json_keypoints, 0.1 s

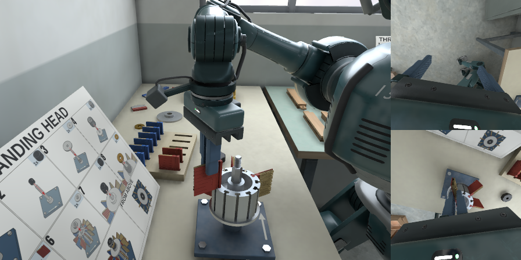R 399 35 178, 0 -1 -100, 34 -94 1, 6. L -4 561 175, -1 0 -100, 84 -54 -1, 110. Base. Camera 472 428 449, -11 -88 -45, -99 12 0
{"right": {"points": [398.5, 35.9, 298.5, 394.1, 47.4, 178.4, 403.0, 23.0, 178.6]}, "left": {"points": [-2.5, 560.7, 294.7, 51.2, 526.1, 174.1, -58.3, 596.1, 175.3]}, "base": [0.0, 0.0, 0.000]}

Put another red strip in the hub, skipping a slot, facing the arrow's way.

{"right": {"points": [398.8, 35.3, 294.1, 395.5, 44.1, 174.1, 402.3, 25.3, 174.2]}, "left": {"points": [-2.3, 560.8, 294.8, 51.3, 526.3, 174.2, -58.2, 596.3, 175.4]}, "base": [-0.1, 0.0, 0.000]}
